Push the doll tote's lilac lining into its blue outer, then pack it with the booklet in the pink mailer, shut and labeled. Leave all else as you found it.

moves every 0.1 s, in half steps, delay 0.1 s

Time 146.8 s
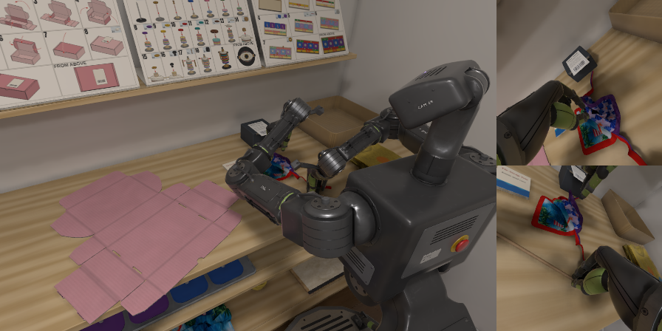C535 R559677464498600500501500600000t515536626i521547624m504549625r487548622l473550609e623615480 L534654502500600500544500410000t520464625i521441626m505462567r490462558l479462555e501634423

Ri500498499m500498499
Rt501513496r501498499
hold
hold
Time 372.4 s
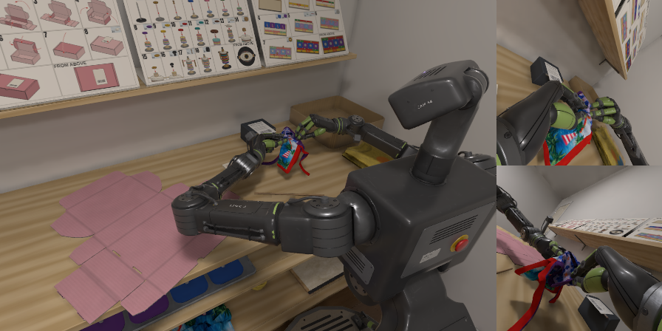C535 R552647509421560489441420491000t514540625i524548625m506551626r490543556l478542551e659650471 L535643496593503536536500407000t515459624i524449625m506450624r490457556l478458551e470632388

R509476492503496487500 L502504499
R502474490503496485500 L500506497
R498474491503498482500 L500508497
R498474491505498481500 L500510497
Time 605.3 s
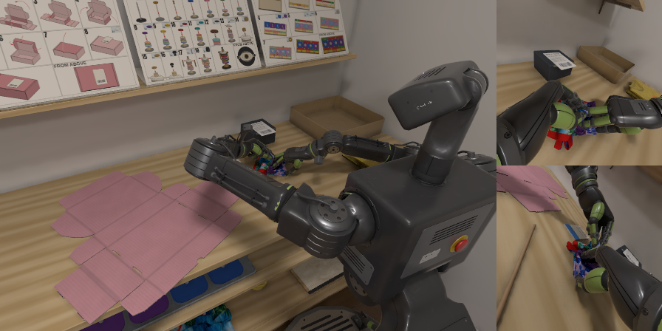C535 R541678492481598508410479537046t513547622i521608623m504609625r489543556l478542551e648647474 L524664499582558502503500400000t516459623i524448626m506451623r491463559l479462554e477605405

L509494498
Rt501500500i501504499m500504499
Rt500494502i502509496m500518494
hold
Ri501508496m500515495
Ri501509495m500513495
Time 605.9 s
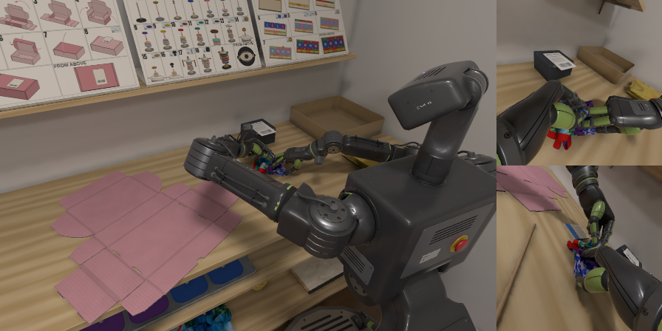C535 R541679492481598508410480538052t513549621i522614621m505617623r489543556l478542551e648647474 L524663499582558503503500400000t516459623i524448626m506451623r491463559l479462554e477605405

Rt500489503i501508495m500510496
Rt500487502i501508495m500509496
Rt501485502i501506496
Rt502485501
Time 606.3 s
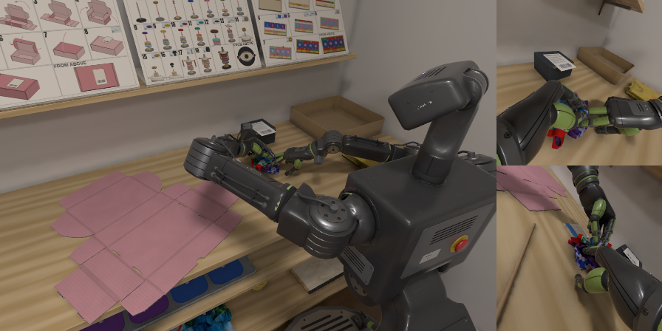C535 R541679492482598508410480538063t514548620i523623616m504628620r489543556l478542551e648647474 L524663499582557503503500400000t516459623i524448626m506451623r491463559l479462554e477605405

Rt503488502i500503498
Rt503491503
L510500497
Rt502493503
hold
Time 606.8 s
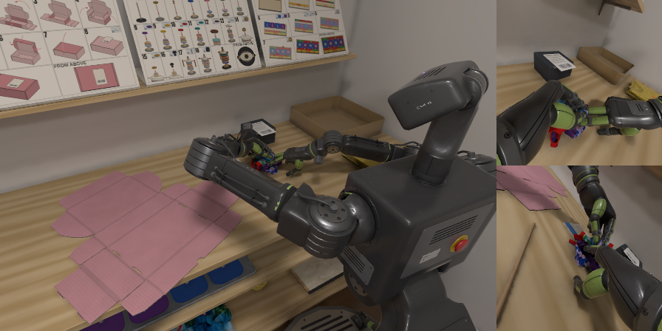C535 R541679492482598508410481538071t516543619i524627613m503630620r489543556l478542551e648647474 L524663499582557503503500400000t516459623i524448626m506451623r491463559l479462554e477605405

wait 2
R497502497498500494500
R497502497495500491500
R496502495495498488500
R496502495495498488500t501492502
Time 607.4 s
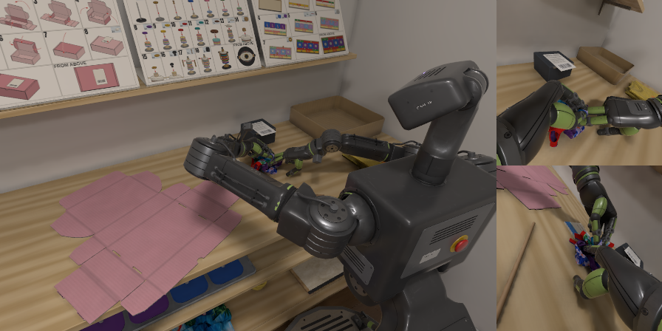C535 R541679492485599506409484539071t517543619i524628613m503631619r489543556l478542551e646646475 L524663499582557503503500400000t516459623i524448626m506451623r491463559l479462554e477605405

R496502495495498488500
R497502497497498490500t500492502
R497502497496498493500
Rt500493501
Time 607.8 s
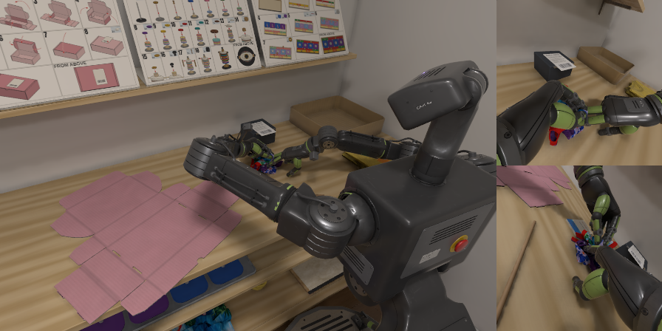C535 R541679492491600503408491539075t518540619i524628613m503631619r489543556l478542551e643644476 L524663499582558503503500400000t516459623i524448626m506451623r491463559l479462554e477605405

Rt500493501
R497502497500498497500
Rt499493502
hold
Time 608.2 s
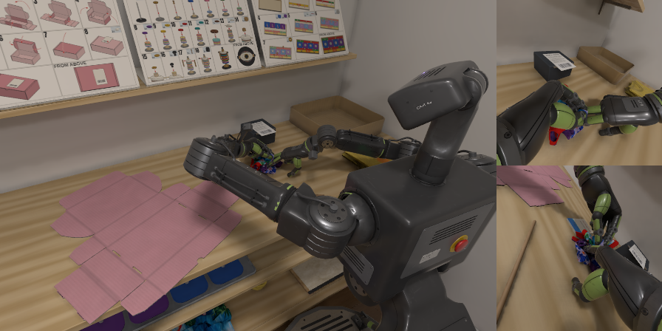C535 R541679492493600503408492539078t518537619i524628613m503632619r489543556l478542551e643643476 L524663499582557503503500400000t516459623i524448626m506451623r491463559l479462554e477605405

Rt499493502
Rt499493501
R499502496
Rt499493501
hold
Rt499494501
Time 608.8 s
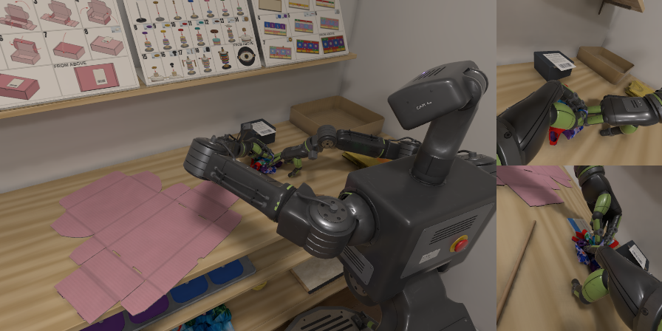C535 R541679492493600503408492539081t518533618i524628613m502632619r489543556l478542551e642643476 L524663499582557503503500400000t516459623i524448626m506451623r491463559l479462554e477605405

Rt499494501
Rt499493501
hold
Rt499494501
hold
Rt499496501
hold
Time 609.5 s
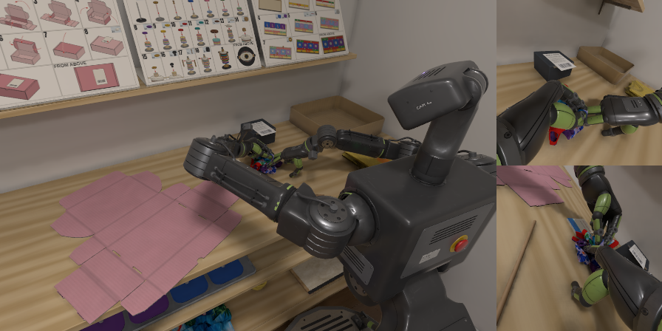C535 R541679492493600502408492539086t517528618i524628613m502632619r489543556l478542551e642643476 L524663499582557503503500400000t516459623i524448626m506451623r491463559l479462554e477605405

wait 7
Rt499497501
R500500497t500498500
R500498497
R502494496
R503488495t499498501
R503486495
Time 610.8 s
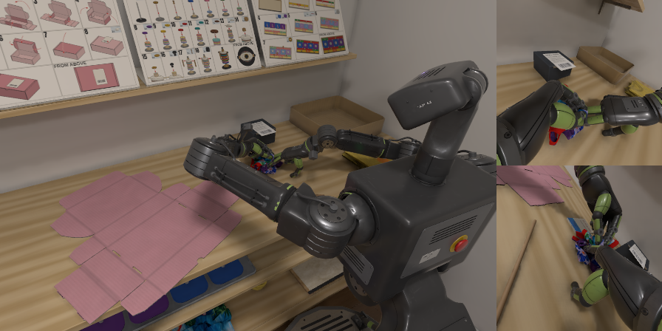C535 R542679492493600502408493539088t517527618i524628612m502632618r489543556l478542551e643643476 L524663499582557502503500400000t516459623i524448626m506451623r491463559l479462554e477605405

R502486496t500499500
R500488497
hold
hold
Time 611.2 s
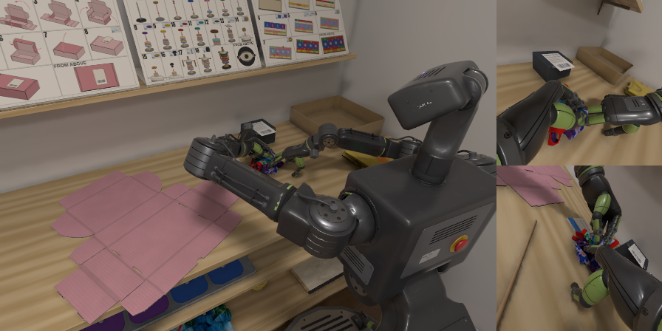C535 R543678492494600502408494539089t517526618i524628612m502632619r489543556l478542551e643642476 L525662499582557502503500400000t516459623i524448626m506451623r491463559l479462554e477605405

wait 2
Rt494487506i498487508m502487506
Rt493491506m501483508
R499492496t494494504i498487507m501485506
Ri499486506m501491502
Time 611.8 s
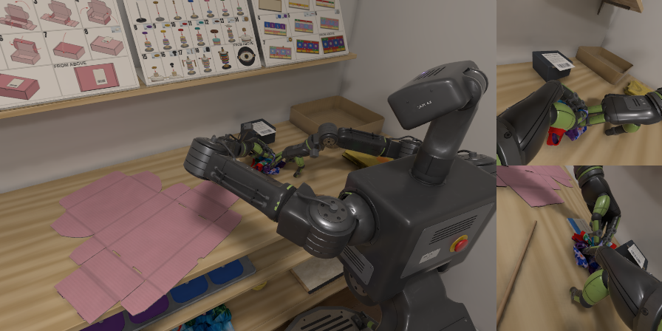C535 R542677492494600502408494539087t512517623i522618619m503620624r489543556l478542551e643642477 L525663499582557502502500400000t516459623i524448626m506451623r491463559l479462554e477605405

Rm501494500
Rt499500500m501495500
Rm501495499
Rm501495499
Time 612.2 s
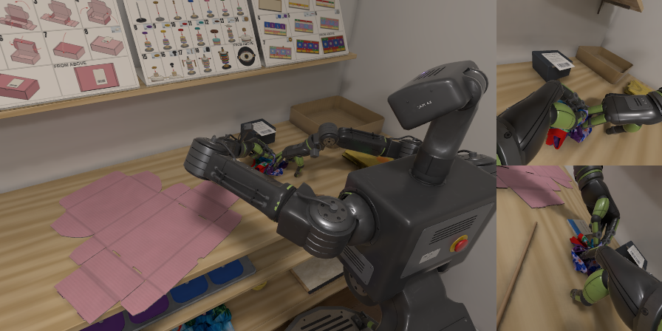C535 R542677492494600502408493539075t509517624i521604625m503609626r489543556l478542551e643642477 L525663499582557502502500400000t516459623i524448626m506451623r491463559l479462554e477605405

Rm501496499
hold
hold
hold
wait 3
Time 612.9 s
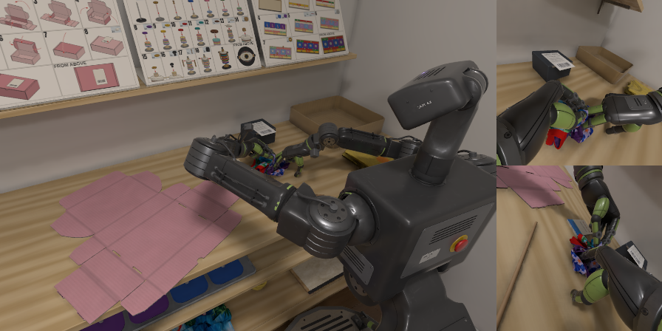C535 R542677492494600502408493539072t509516624i521604625m503603625r489543556l478542551e643642477 L525663499582557502502500400000t516459623i524448626m506451623r491463559l479462554e477605405

hold
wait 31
R502496499t506508501i502487501m503489500r501497510l501497508
R502492499501500502500i502486501
R503488497503500503500t505506500i502489500m502489500 L502498499
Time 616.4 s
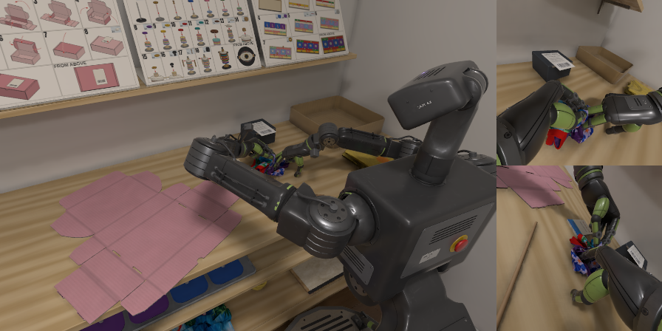C535 R542677492494600502408493539061t512520625i523595626m505597626r490541561l478539556e643642477 L525663499582557502502500400000t516459623i524448626m506451623r491463559l479462554e477605405

R506486498503500503500i501491500m501488500l500500502 L500498500
R506484498503500503500i500490500m501488500
R504484499502500506500i500490500m500488500
R504486499502500506500i500489500m500488500 L500498500
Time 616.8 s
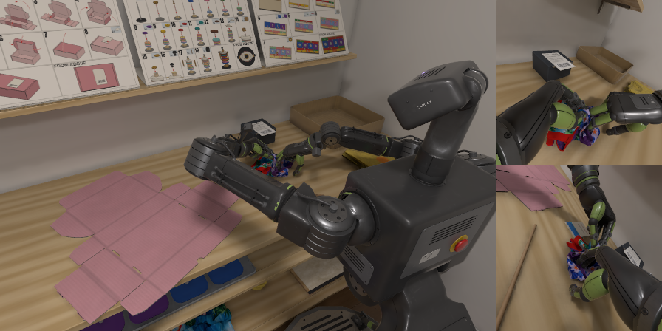C535 R543674491491599504408490538042t515524624i524582626m506582626r490540566l478539559e645642477 L525663499582557502502500400000t516459623i524448626m506451623r491463559l479462554e477605406

R504488499502500506500t500497500m500492500 L500500500
R503490497504502507500t501510498i500495499m500496499r500500499l500500499 L502502499
R504492499504504507500t500501500i500495500m500496500r499500500l501500500 L503502500
R503492500504504507500t500509498i499493499m500494498r500500499l501500499 L503502500
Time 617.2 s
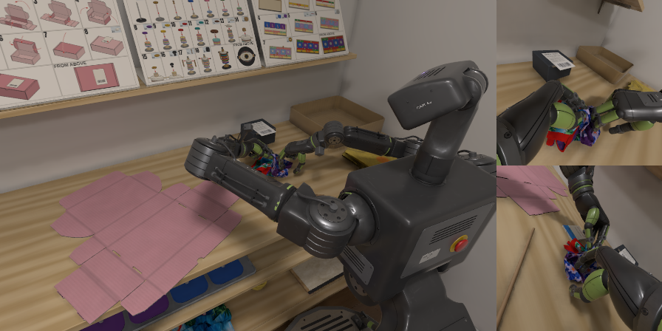C535 R543672491486599506409484539029t516528624i524572625m506572625r490540565l478539559e647643476 L525664499582557502502500400000t516459623i524448626m506451623r491463559l479462554e477606406

R503492500504504507500t499496501i500497500m500498500r500500501l500500501e512500498 L503504500
R503496500502502506500 L503504500
R500498500501502504500 L504504499
R500500500501504504500i500501500 L504506499
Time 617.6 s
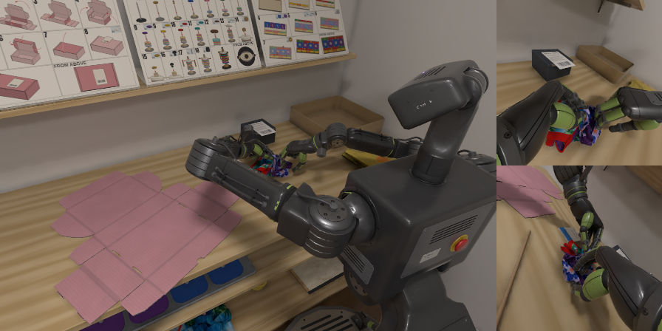C535 R543671492481598509411479541027t515527624i524568625m506569625r490540566l479539559e649643476 L525665499582557502502500400000t516459623i524448626m506451623r491463559l479462554e478606406

L504506499
R503500500501502502500 L504504499
R501500502501502502500 L504504499
R500500500501502502500
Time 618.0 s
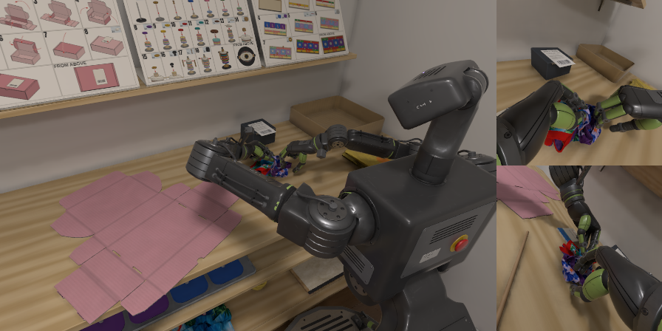C535 R543671492480597510412477542029t515525625i524569625m506569625r490540566l478539560e650644475 L526666499582557502502500400000t516459623i524448626m506451623r491463559l479462554e478607407

R502498499501502502500 L503502500
R502498499
L502498499
hold
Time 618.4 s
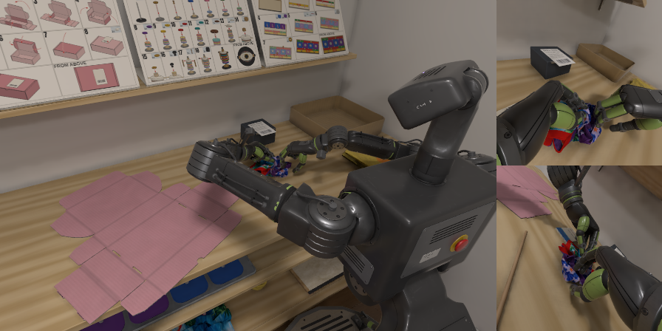C535 R543671492479597511413476543029t515525625i524569625m506569625r490540566l478539560e650644475 L526667500582557502502500400000t516459623i524448626m506451623r491463559l479462554e478608407

hold
R502502499
R502506499
R503512500
R501516502
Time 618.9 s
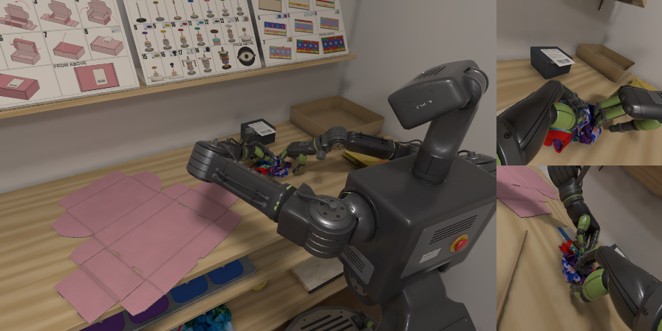C535 R543673492479597511413476543029t515525625i524569625m506569625r490540566l478539560e650645475 L526667500582557502502500400000t516459623i524448626m506451623r491463559l479462554e478608407

R503518503
R501516502
R503514500
R502508499
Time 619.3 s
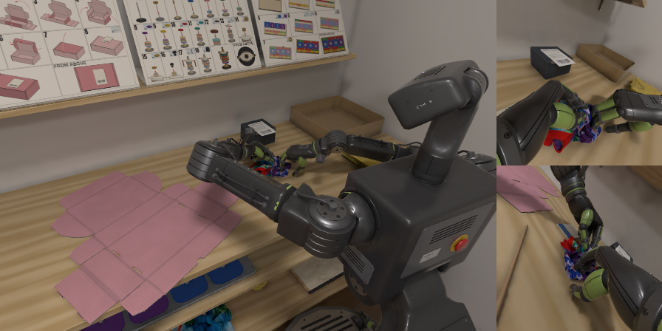C535 R543676493479597511413476544029t515525625i524569625m506569625r490540566l478539560e650647474 L526667500582557502502500400000t516459623i524448626m506451623r491463559l479462554e478608407

hold
Rt500498500
hold
hold
R502506499
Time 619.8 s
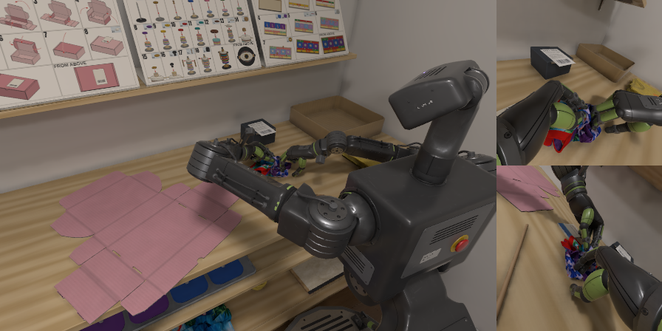C535 R543677493479597511413476543029t515525624i524569625m506569625r490540566l478539560e650647474 L526667500582557502502500400000t516459623i524448626m506451623r491463559l479462554e478608407

Rt501498501i500499500m500499500
Rt500503500i500495500m500495500
hold
Rt500504500i500495500m500495500
Ri500495500m500495500
Rt500503500i500495500m500495500
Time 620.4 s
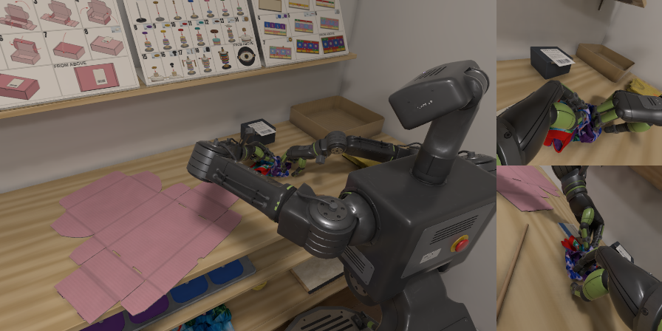C535 R543677493479597511413476543020t515529624i524563625m506564625r490540566l478539560e650647474 L526667500582557502502500400000t516459623i524448626m506451623r491463559l479462554e478608407

Rt500503500i500495500m500495500
Ri500495500m500495500
Rt500503501i500495500m500495500
Rt500503501i500495500m500495500
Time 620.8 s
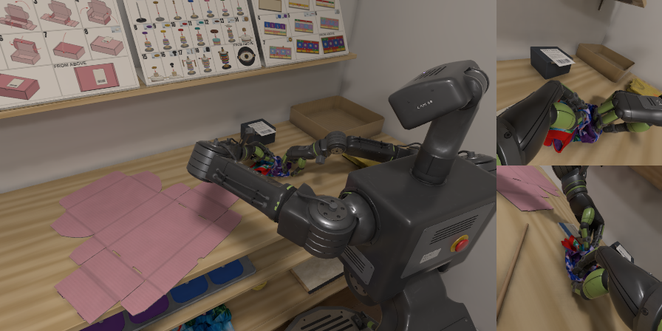C535 R543677493479597511413476543009t515532624i524556626m506556625r490540566l478539560e650647474 L526667500582557502502500400000t516459623i524448626m506451623r491463559l479462554e478608407

Rt500504500i500494500m500495500
Rt500505500i500494500m500495500
Rt500506500i500494499m500495500
Ri500495499m500495500
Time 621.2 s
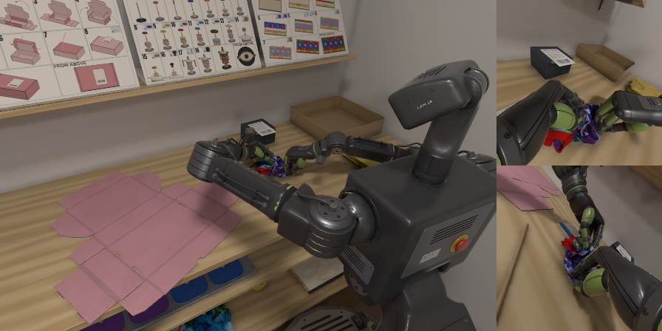C535 R543677493479597511413476543000t515537624i524551626m506551626r490540566l478539560e650647474 L526667500582557502502500400000t516459623i524448626m506451623r491463559l479462554e478608407

R502502499t500506500
Rm500498499
Rt502520492i496490496m498490494r500500498l501500498
Rt504535482i493483492m497482489r500500497
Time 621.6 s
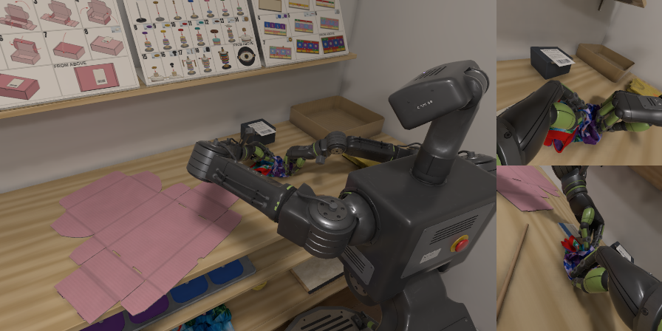C535 R543677493479597511413476543000t515540625i525549625m506548626r490540566l479539559e650647474 L526667500582557502502500400000t516459623i524448626m506451623r491463559l479462554e478608407

Rt507543473i491477488m497478485r500500497l501500497
Rm498484489r500500497
Rt506530480i492482490m498490493r500500497l501500497
Rt506529480r500500497
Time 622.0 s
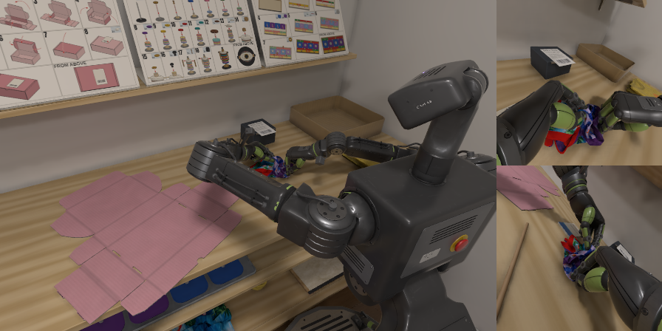C535 R543678493479597511413476543000t515552620i523545624m505537619r490540562l479539556e650647474 L526667500582557502502500400000t516459623i524448626m506451623r491463559l479462554e478608407

Rt506530480r500500497l500500498
Rr500500497l500500498
Rl500501498
Rr500501498
Rl500501499
R503496497l500501499
R507494496r499501499
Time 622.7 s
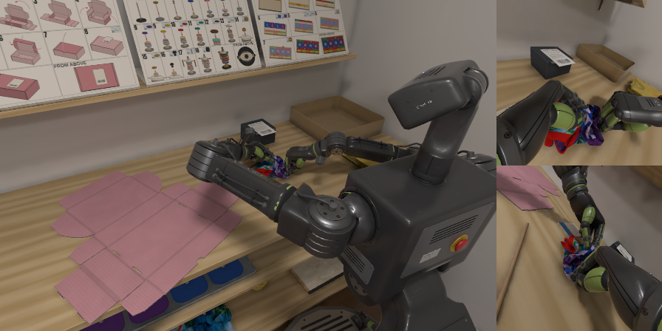C535 R543678493479597511413476543000t515552620i524544624m505537619r491541558l479540552e650647474 L526667500582557502502500400000t516459623i524448626m506451623r491463559l479462554e478608407

R510492494l500501499 L503498497
R514492491r499501499
R516492491r500501499l500501499 L503498497
R521492490 L505498496
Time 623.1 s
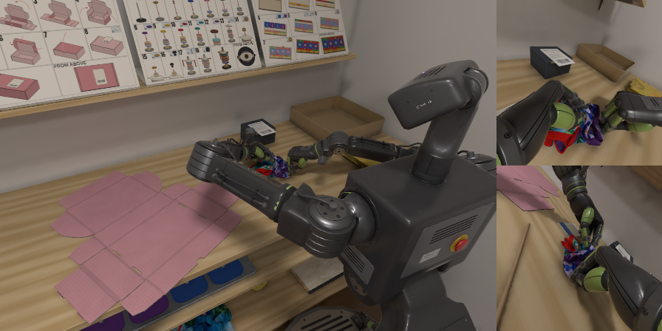C535 R546677492479597511413476543000t515552620i524544624m505537619r490542557l478541551e653647473 L526667499582557502502500400000t516459623i524448626m506451623r491463559l479462554e478608407

R524496488500498500500r500501499 L507498496
R525498487 L507498496
R527498488500498500500r500501500 L509500495
R528498487 L508500494
